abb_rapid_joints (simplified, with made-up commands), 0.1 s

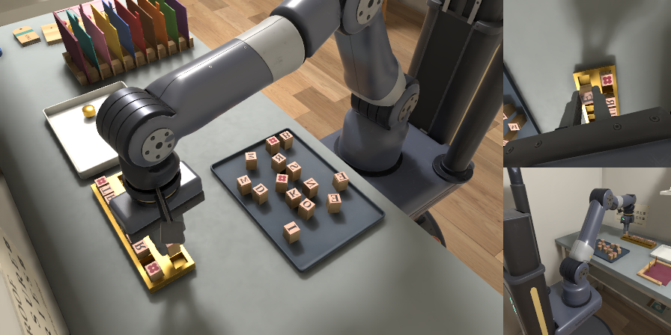R joints -8 41 51 0 88 -87, 607 78 862, -1 0 -100, 100 8 -1, 19. Torso joints 284. Base. Camera 706 423 1390, -39 -55 -74, -82 58 0
MoveAbsJ [-8.0,41.5,51.2,0.3,87.8,-86.8], v10, fine, tool0;
g_MoveTo 19.1;
Set_torso [283.7];
Set_base [0.0,0.0,0.0];

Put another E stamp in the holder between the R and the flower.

MoveAbsJ [-6.6,46.4,43.0,0.1,90.6,-84.0], v400, fine, tool0;
g_MoveTo 15.1;
